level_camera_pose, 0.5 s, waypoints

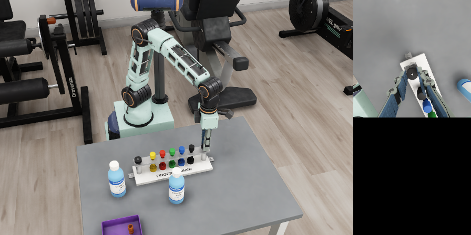R 126 1025 984, 0 100 0, 12 0 -99, 27. Base. Camera 2034, 1 67 74, 100 -1 0
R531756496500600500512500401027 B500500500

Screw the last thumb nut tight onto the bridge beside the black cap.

R531756496500600500451500413039
